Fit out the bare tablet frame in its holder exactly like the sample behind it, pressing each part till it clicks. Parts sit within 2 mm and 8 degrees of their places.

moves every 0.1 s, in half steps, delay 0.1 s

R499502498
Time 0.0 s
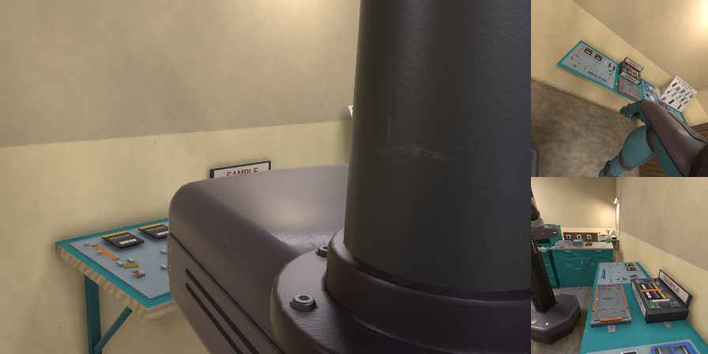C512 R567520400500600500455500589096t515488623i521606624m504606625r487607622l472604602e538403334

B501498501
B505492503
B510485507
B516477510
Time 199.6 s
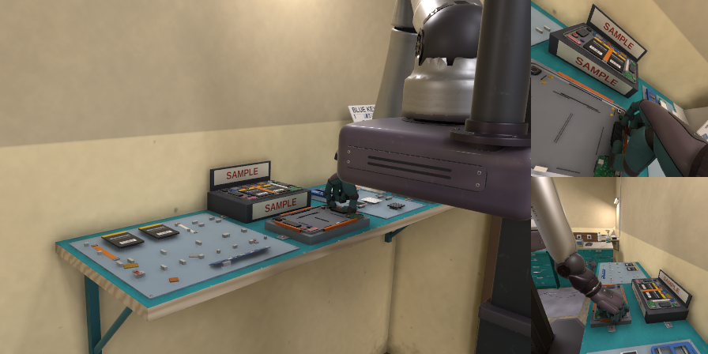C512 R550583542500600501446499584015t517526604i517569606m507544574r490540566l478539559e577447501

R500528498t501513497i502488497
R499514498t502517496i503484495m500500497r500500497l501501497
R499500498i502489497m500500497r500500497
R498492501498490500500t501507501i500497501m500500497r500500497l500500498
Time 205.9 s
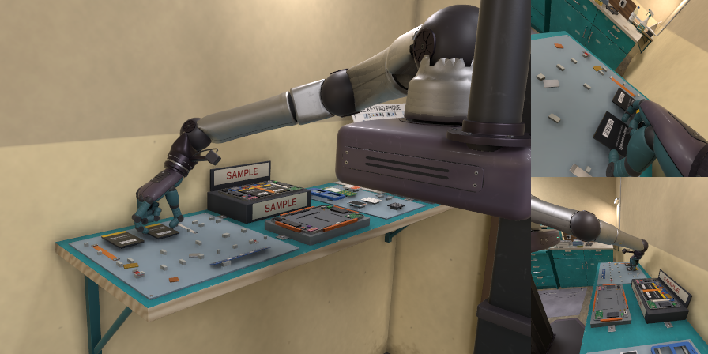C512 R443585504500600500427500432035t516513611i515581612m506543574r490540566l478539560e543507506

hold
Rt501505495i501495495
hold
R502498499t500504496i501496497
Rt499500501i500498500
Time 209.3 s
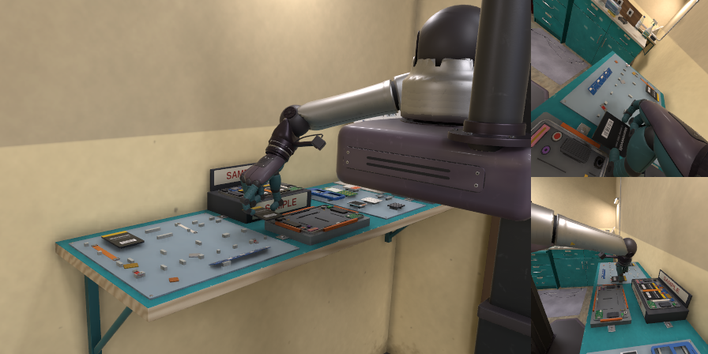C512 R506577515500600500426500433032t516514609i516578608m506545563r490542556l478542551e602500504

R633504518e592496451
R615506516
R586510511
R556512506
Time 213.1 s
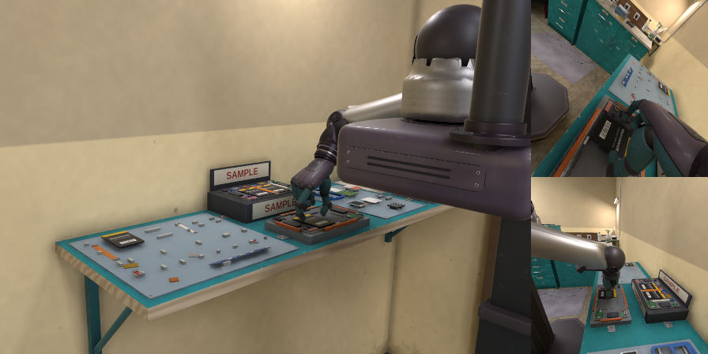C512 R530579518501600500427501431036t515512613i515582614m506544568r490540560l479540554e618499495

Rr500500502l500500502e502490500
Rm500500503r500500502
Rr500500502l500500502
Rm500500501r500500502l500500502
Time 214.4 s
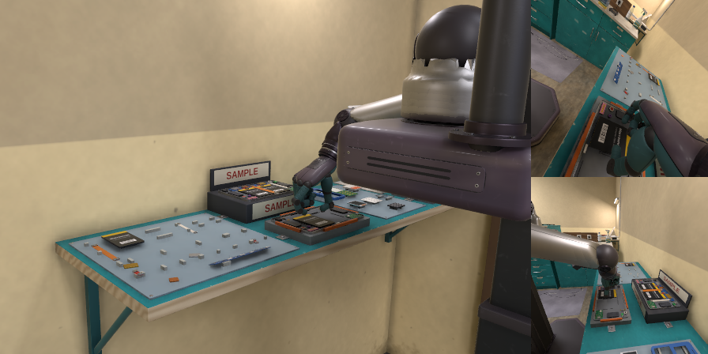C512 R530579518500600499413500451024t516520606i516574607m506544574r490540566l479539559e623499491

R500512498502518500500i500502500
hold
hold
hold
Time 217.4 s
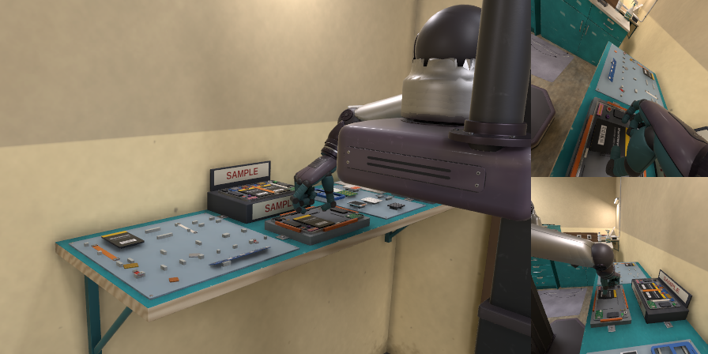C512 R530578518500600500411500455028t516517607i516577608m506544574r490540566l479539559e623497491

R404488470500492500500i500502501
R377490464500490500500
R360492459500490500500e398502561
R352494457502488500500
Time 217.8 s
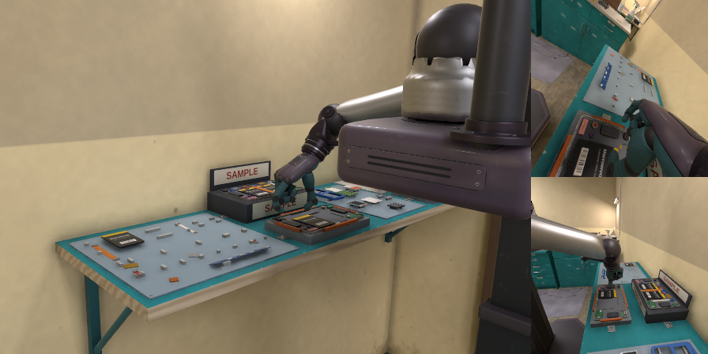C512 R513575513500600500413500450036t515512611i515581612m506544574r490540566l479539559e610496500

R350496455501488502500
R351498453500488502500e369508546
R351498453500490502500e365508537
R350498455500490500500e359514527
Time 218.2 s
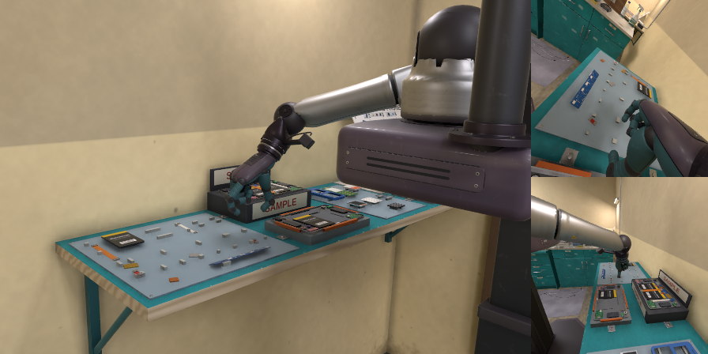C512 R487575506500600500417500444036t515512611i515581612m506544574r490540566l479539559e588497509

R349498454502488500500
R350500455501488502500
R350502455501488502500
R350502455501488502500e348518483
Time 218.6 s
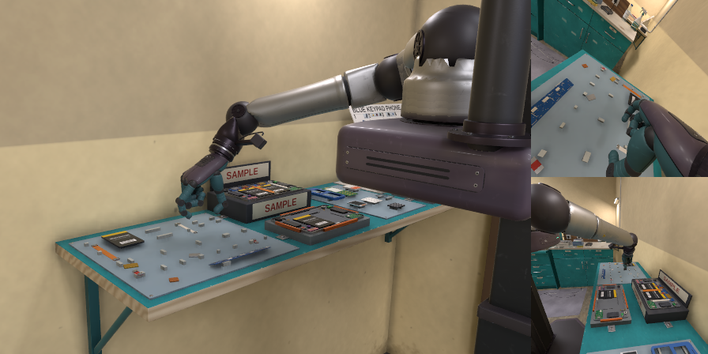C512 R461575499500600500421500439036t515512611i515581612m506544574r490540566l479539559e562499511

R352502455501488502500e349522471
R366506459500490502500e363526462
R383508463500492502500e379524458
R414510473
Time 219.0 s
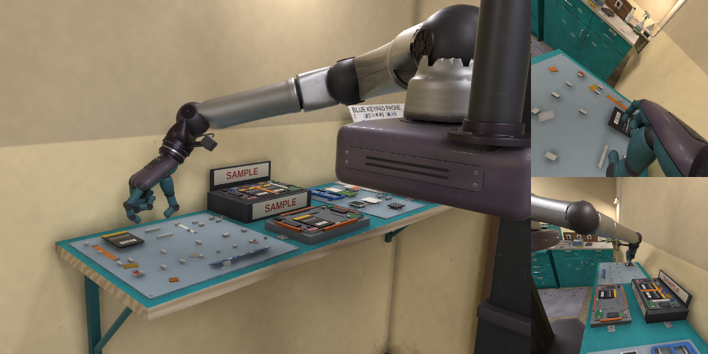C512 R437576492500600500425500434036t515512611i515581612m506544574r490540566l479539559e538503505

R443512482502496500500
R471508491
hold
hold
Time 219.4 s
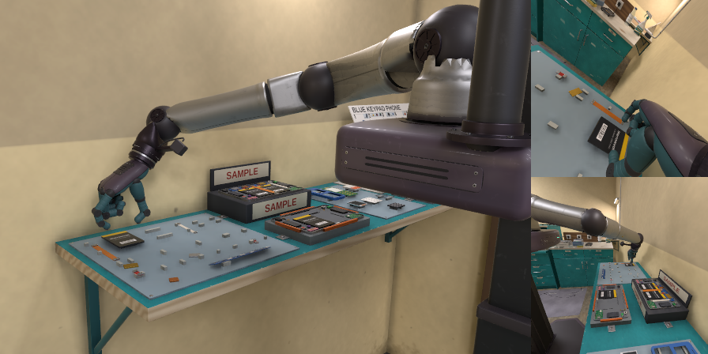C512 R427578489500600500427500432036t515512611i515581612m506544574r490540566l479539559e530504502

hold
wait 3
R506498501
hold
hold
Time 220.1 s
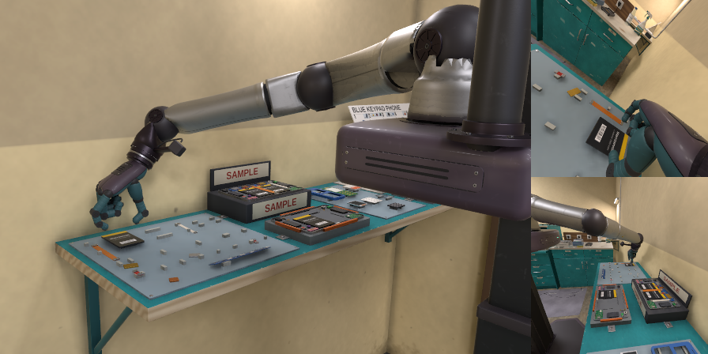C512 R427578489500600500427500432036t515512611i515581612m506544574r490540566l479539559e530504502

hold
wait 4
R502512500
R502526500498498500500
R502532499
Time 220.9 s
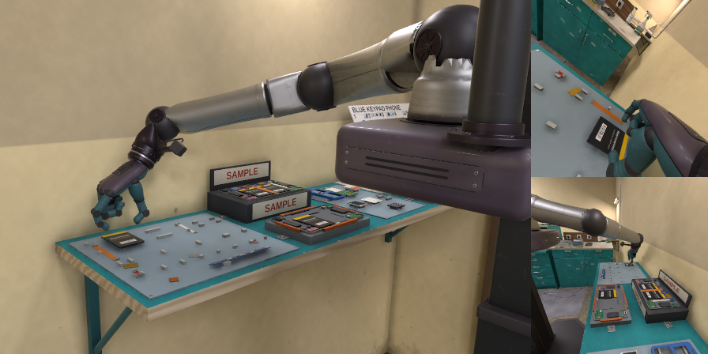C512 R427579489500600500427500432036t515512611i515581612m506544574r490540566l479539559e530505501

R502528499
R502522499
R502516499
R502512499
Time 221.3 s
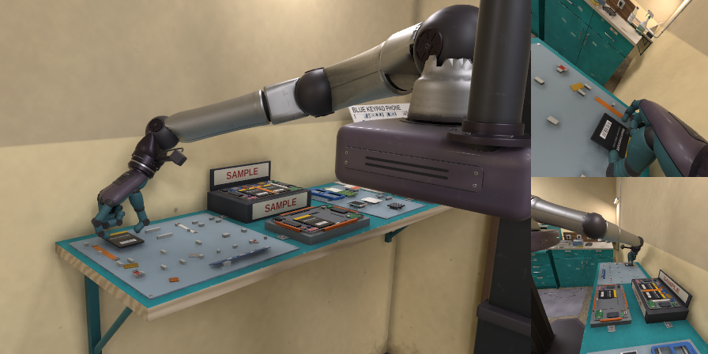C512 R427584489500600500427500431036t515512611i515581612m506544574r490540566l479539559e529508500

hold
hold
R502500499
hold
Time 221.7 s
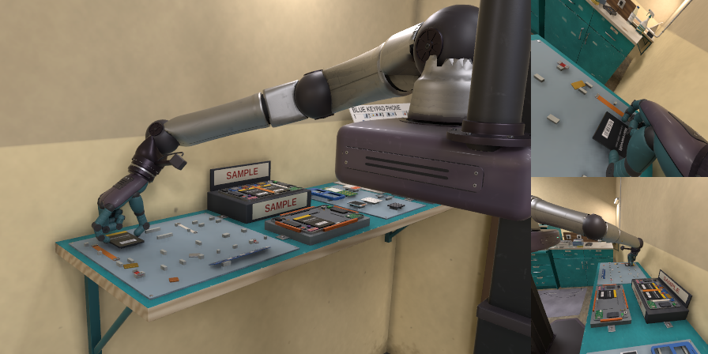C512 R427586489500600500427500431036t515512611i515581612m506544574r490540566l479539559e528508500

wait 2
Rt501505495i501495496
hold
Rt500505496
Rt499500500i500499500
Rt499503501i500495500m500500499r500500499l500500499
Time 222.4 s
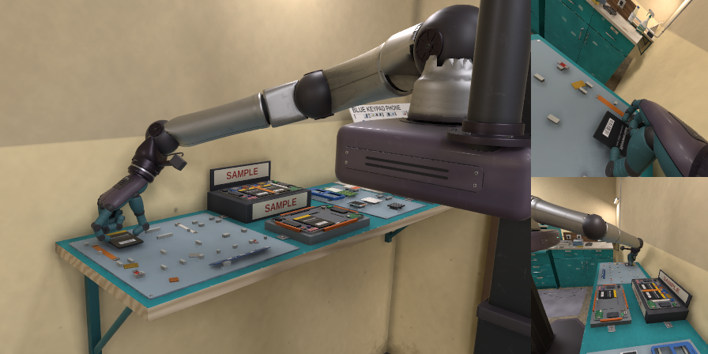C512 R427586489500600500427500431031t517516607i516580609m506544574r490540566l479539559e528508500

Rt500505500i501492499m500500497r500500497l500500497
Rt500507499i501491498l501500497
R502494500t500508498i501492498m500500497r500500497
R502488500m500500497r500500497l501501498
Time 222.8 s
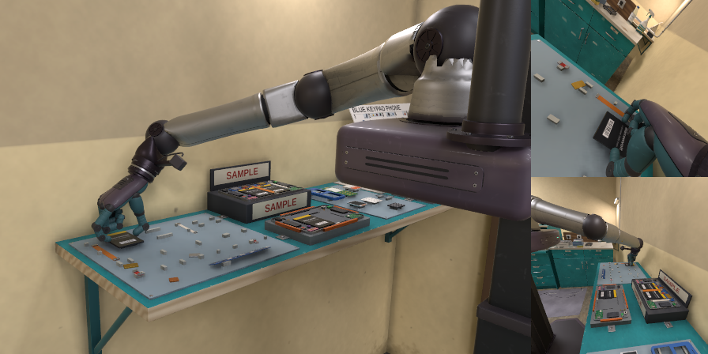C512 R427586489500600500427500431031t516515608i516579609m506544572r491540563l479539557e528508500

R502482500m500500497l500500498
R502476499m500500497r500500497l500500498
R504474499m500500497r500500497l500500498
R502472499
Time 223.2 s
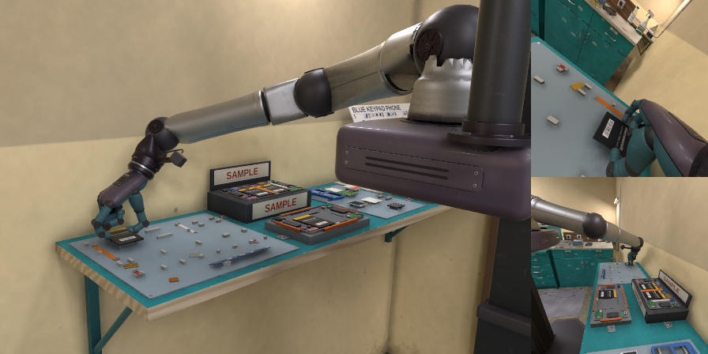C512 R427583489500600500427500431031t516515608i516579609m506544568r491540560l479539554e529506501

R502478500m500500497r499501498l500501498
hold
Rm500500497r500501498l500501498
hold
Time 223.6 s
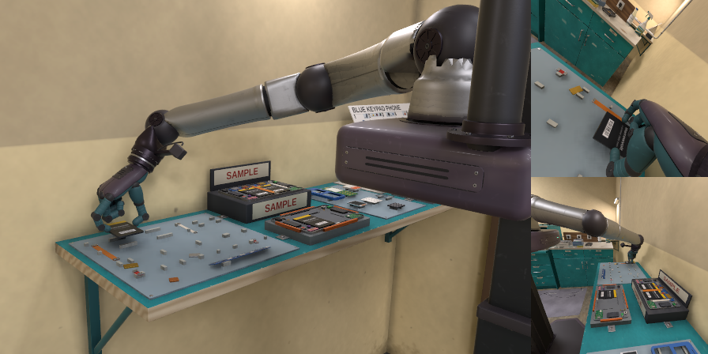C512 R427580489500600500427500431031t516515608i516579609m506544565r490541558l479540552e529505501

R502498499
Rm500501499r499502499l500501499
R512496501e507504504
R525490508e524502510
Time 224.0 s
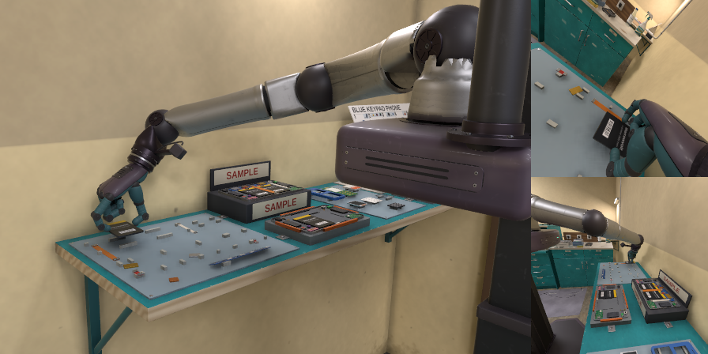C512 R427580489500600500427500431032t516515608i516579609m506545563r490542556l478542551e530505501

R551486517e550498523
R582486526e583492533
R610488537e610490537
R633490545e625488537
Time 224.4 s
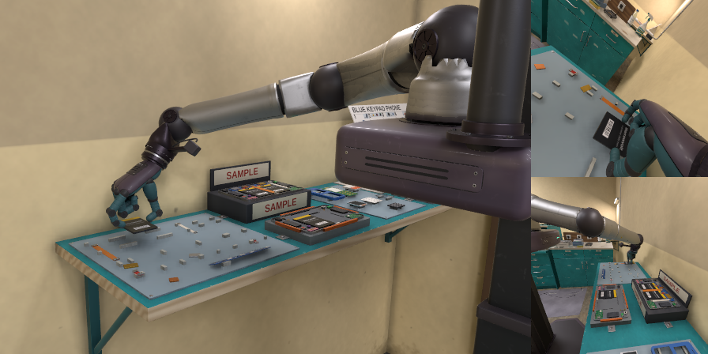C512 R438578493500600500427500431032t516515608i516579609m506545562r490542556l478542551e542504506

R645492548500500500500e637490530
R649494549e639494520
R651496549e638496509
R651498549e634494500
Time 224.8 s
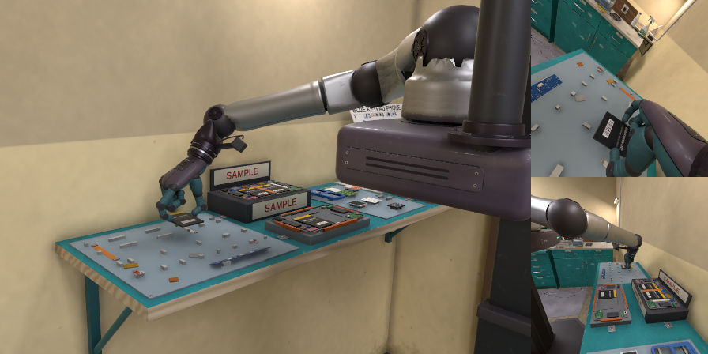C512 R463577502499600500427500432032t516515608i516579609m506545562r490542556l478542551e565502511

R651498549e634496490
R649500547e628498482
R649500547e619498476
R649500547e615498469
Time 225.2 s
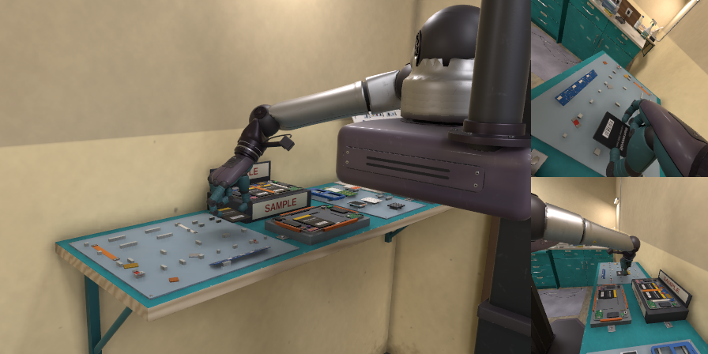C512 R488577510499600500427499432032t516515608i516579609m506545562r490542556l478542551e588502508

R651500549e610496463
R651500549e603496459
R649502549e595496456
R649502549e588496454
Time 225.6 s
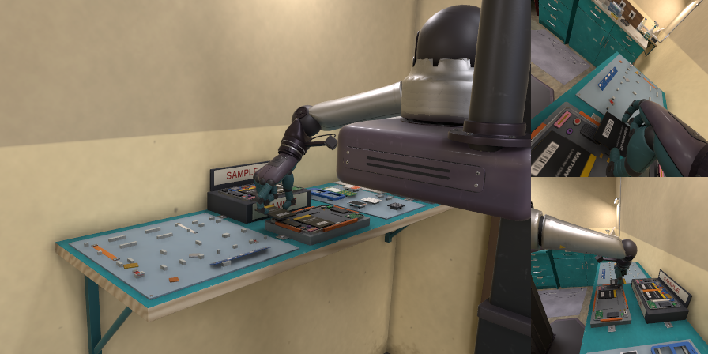C512 R514577519499600500427499431032t516515608i516579609m506545562r490542556l478542551e607501501

R641504547e572496458
R628508542e561498460
R603510534e545500468
R573512522
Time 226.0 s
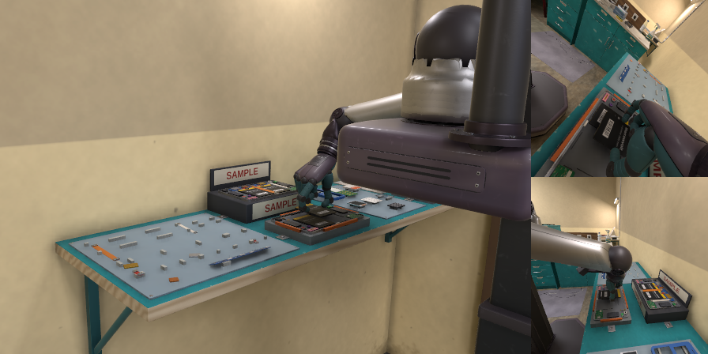C512 R536579527499600500427499432032t516515608i516579609m506545562r490542556l478542551e618501494

R542510512
R519506505
hold
hold
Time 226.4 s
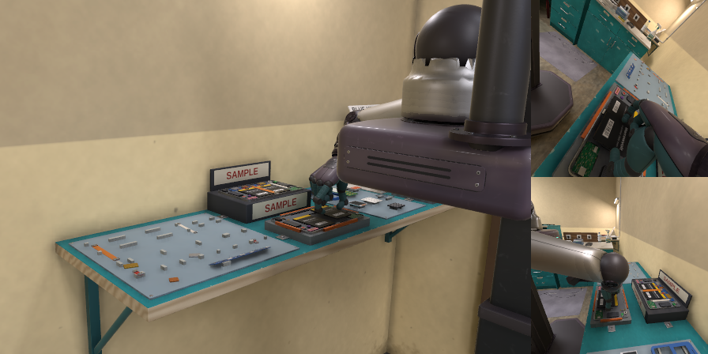C512 R542580529500600500427499431032t516515608i516579609m506545562r490542556l478542551e620501493

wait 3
R499498496
R497498495
hold
hold
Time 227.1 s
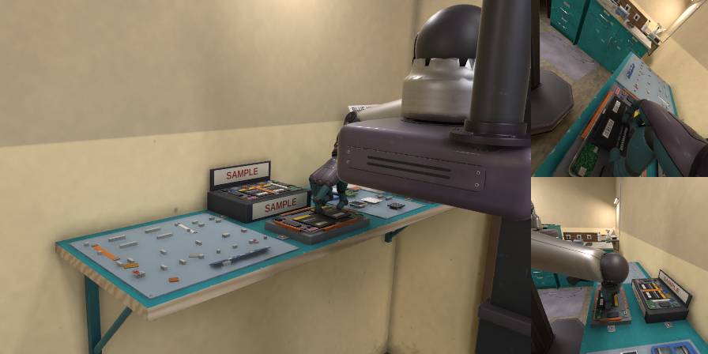C512 R542580529500600500427500432032t516515608i516579609m506545562r490542556l478542551e620501493

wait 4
R499504498
R499508498502498500500
R499510498
R499508498
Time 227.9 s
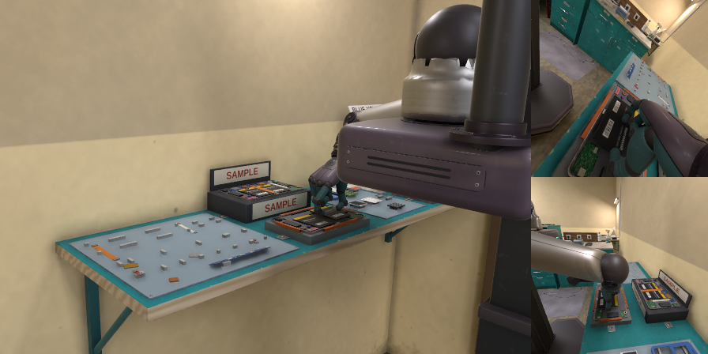C512 R541581528500600500428500431032t516515608i516579609m506545562r490542556l478542551e620502493

R500506498500500498500
hold
hold
hold
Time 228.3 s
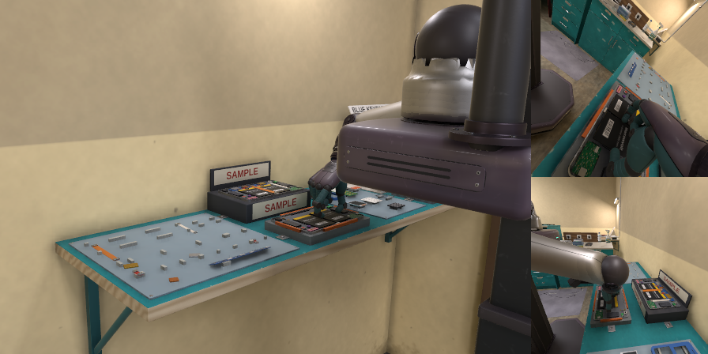C512 R541582529500600500428500431032t516515608i516579609m506545562r490542556l478542551e619502493

Rt501506499i501494498
Rt500502500i500498500
R499496498t500499502i500501502
Rt499497503i499503504
Rt499497504
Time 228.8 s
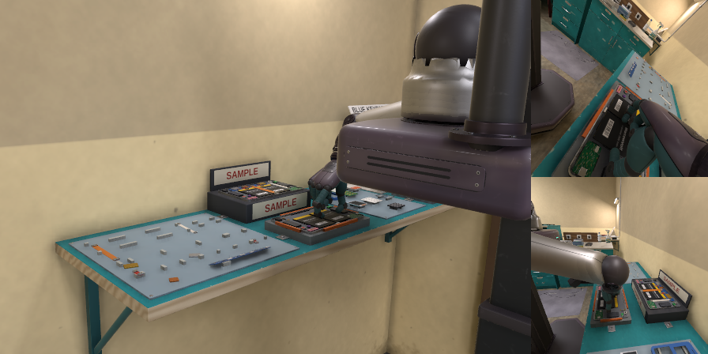C512 R541582529500600500428501431032t516515609i516579610m506545562r490542556l478542551e619502493

hold
Ri500503502
R499498496i500504502
R499496496
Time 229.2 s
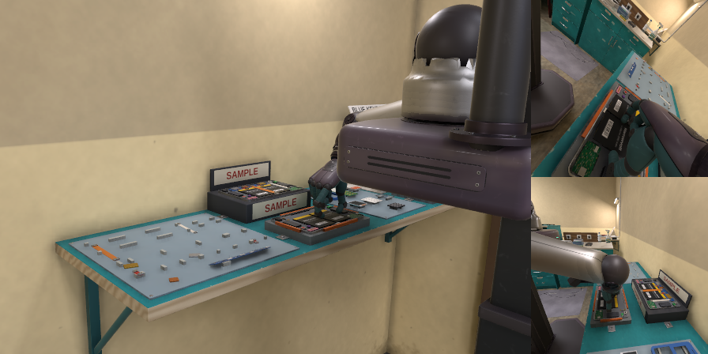C512 R541582529500600500428500431035t515512613i516579613m506545562r490542556l478542551e619502493

R499490496i499505502
R499486496
R499476498i499505501
R500470498i500500499m500499504r500498502l500499501
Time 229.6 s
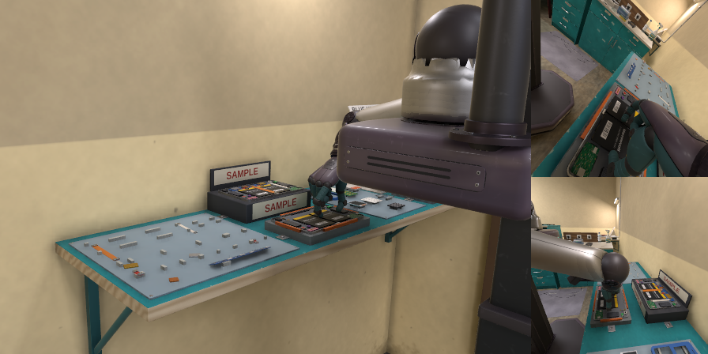C512 R541580528500600500428501431037t515512613i515584615m506545562r490542556l478542551e620500493

R500474498m500498507r500498506l501498505
Ri500498499m500498508r500500505l500498504
Rm500500506r500500504l501499506
Rm500501505r500500502
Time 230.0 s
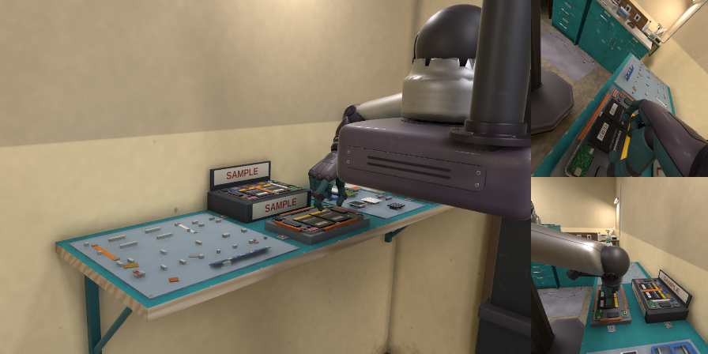C512 R541577528500600500428501431036t515512613i515582614m506543571r490541561l478540555e620498493

Rr500500502l501499504
Rr500500502l500500502
R500498498500504500500t501504494i501495494m500500501r500499503l500500502
R499496498500512500500r500499503e511508490
R499498498500528500500t501504495i501496495
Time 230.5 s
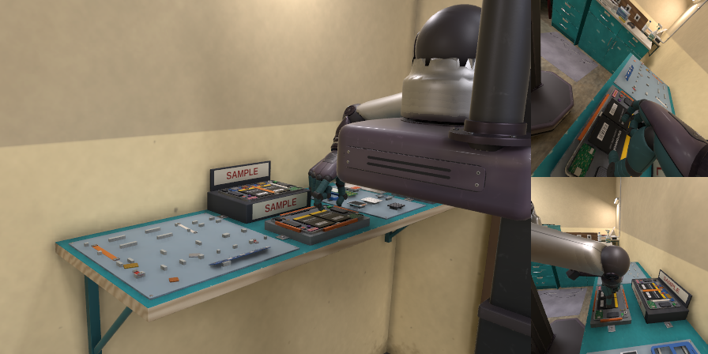C512 R541577529500600500427500432032t515514610i515579610m506544574r490540565l478539559e621499493

R499504498500546502500t500500499i500501500
R500512498500558502500t501508498i501493498m500500499r500500499l500500499
R500518498500564502500t500501500i500499500m500500501r500501500l501500500
R499520498500556500500t501509498i502491497m500500499r500500499l500500499e535506465
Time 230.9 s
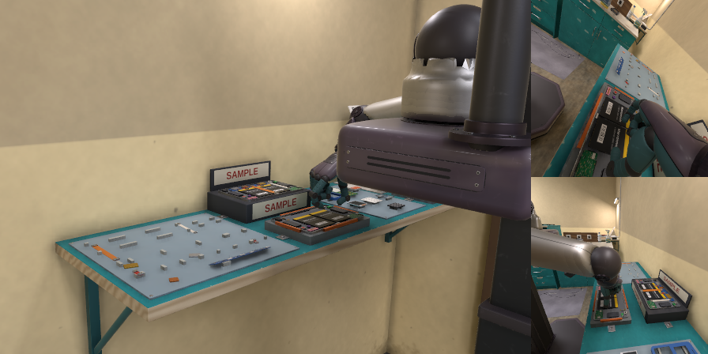C512 R541578529500600500412500453025t516519607i516574607m506544574r490540566l478539560e627499488

R499520498502542500500t500498500i500502500m500500501r500500501l501500500e525504475
R499516498502526500500e514506485
hold
Ri499502501
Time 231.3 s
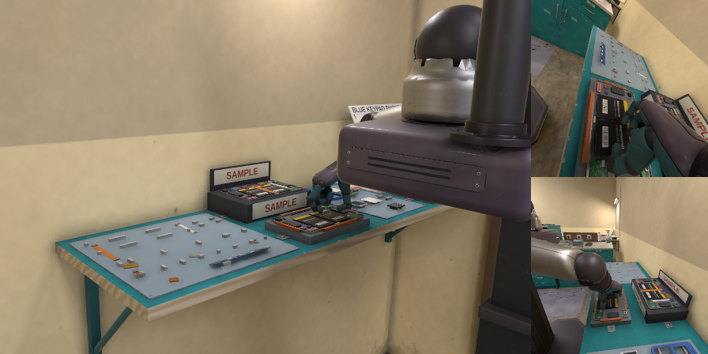C512 R541581529500600500403500476025t516519606i517574607m506543574r490540566l479539559e630500485

hold
hold
R500504498
R500506498498500500500
R500508498
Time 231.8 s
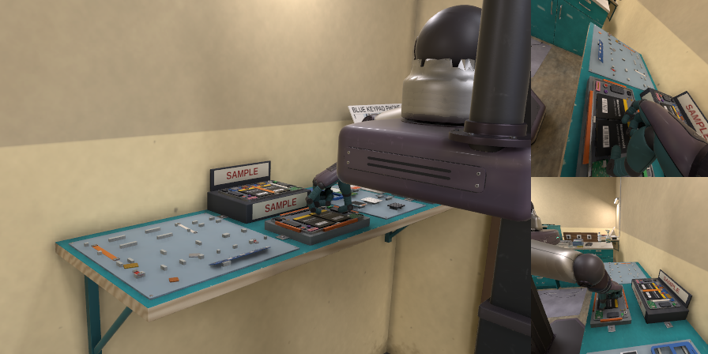C512 R541582529500600500403500476026t516518606i516576608m506544575r490540566l479539560e630500485

R499508498
R499514498
R500520498
R500528498
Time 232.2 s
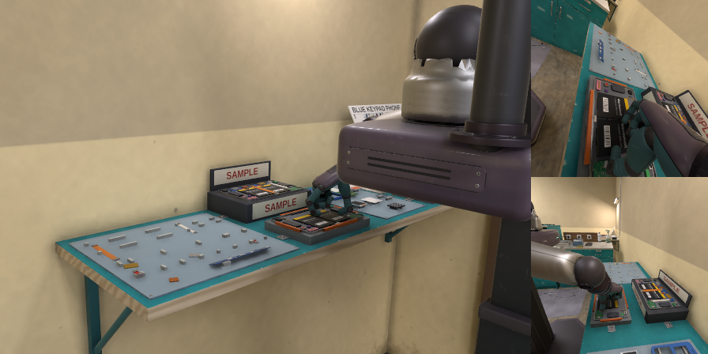C512 R541583529500600499403500477026t516518606i516576607m506544575r490540566l479539560e629501485

R500536498
Rt500499501
Ri500500502
R499520498t500498501
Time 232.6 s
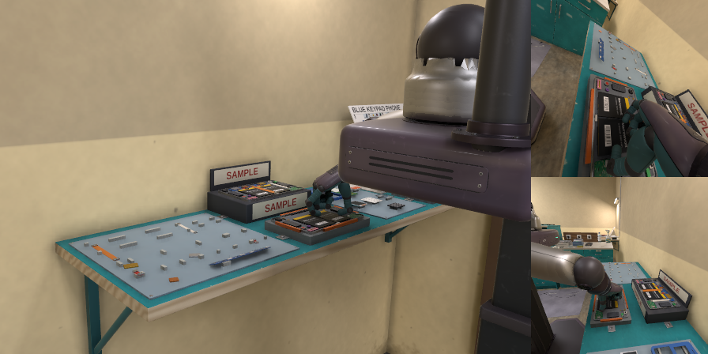C512 R541583529500600500403500477026t516519606i516577606m506544575r490540566l479539560e629501485

R499508498498496500500
R499502498498492501500t500497501i500499503
R499498498500486502500
R501480496e500498500
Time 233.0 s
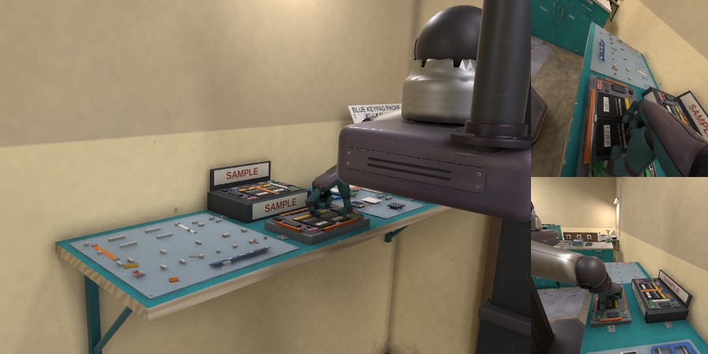C512 R541583529500600499404500474027t517517607i516575607m506544575r490540566l479539560e629501486

R501464496500492500500i500501502e505488497
R500464498t500501500
R500476498i500500499
hold
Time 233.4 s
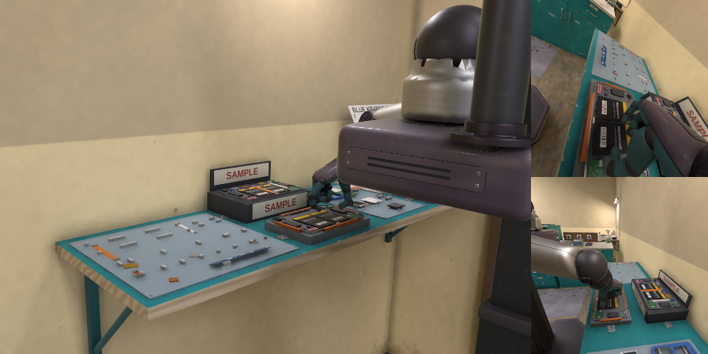C512 R541578529500600499405500470028t516517607i516576609m506544575r490540566l479539560e629499485

hold
hold
R489496487500506500500t501505500i501495500
R476492473500514500500
R455492450502528500500i500495500
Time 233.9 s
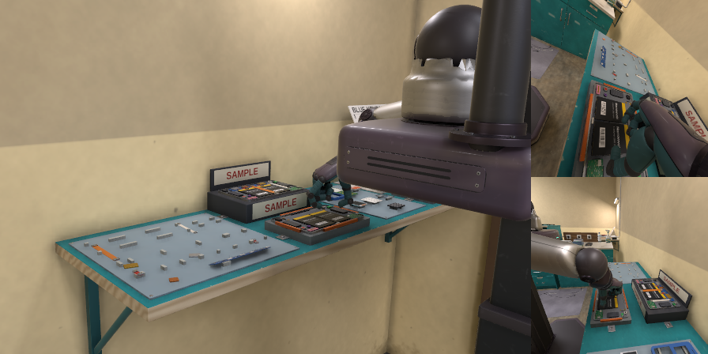C512 R540578528500600499404500472024t517520607i517573608m506544575r490540566l479539560e629498485

R439494431502538499500e506454499
R427498418502546499500t500501500e493436513
R426500418500546500500e467406533
R428502423500544502500t500500499i501496498m500500499r500500499e424358557
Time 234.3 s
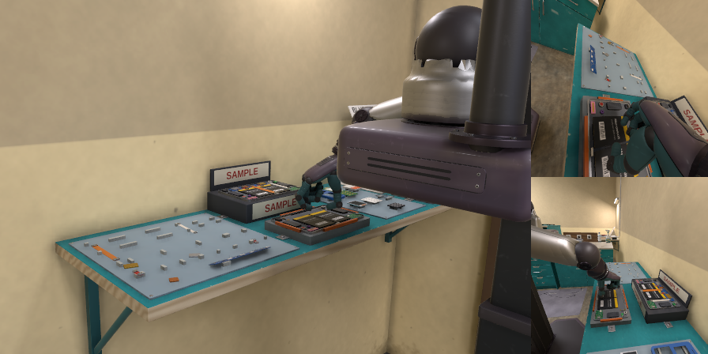C512 R530577517501600500400501494019t517523607i517570608m506544575r490540566l479539560e628487487

R445500437500534502500t500499500i500500499e387336565
R455502440495522503500t500501500e342326564
R467498457497518503500i500502501e305330549
R472498471501518502500i500501501m500500501e303360532
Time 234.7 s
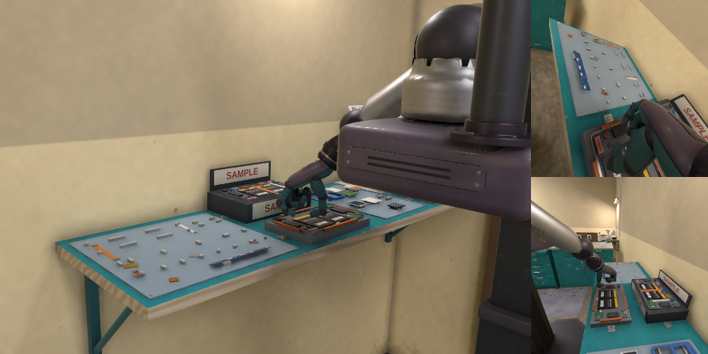C512 R521578506501600498401501512018t517523607i517570607m506544574r490540566l479539559e604459498

R475496484504520501500
R478498482504520499500
R477498476502518500500
R466500463502522500500
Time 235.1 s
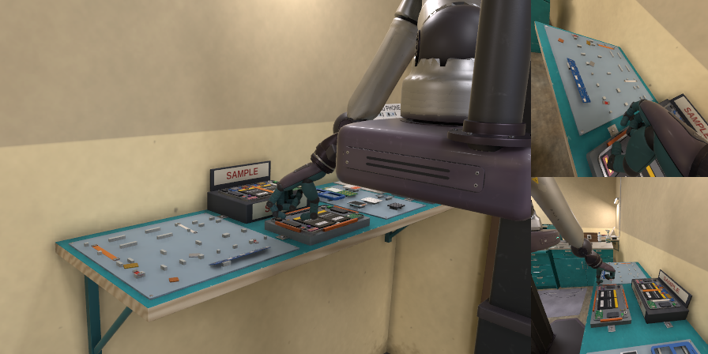C512 R516578502500600499403500523018t517524607i517570608m506543575r490540566l479539559e578445500

R446504441500532500500
R428506423500544498500
R414508407502554499500e295500464
R411508400502558499500e297514446
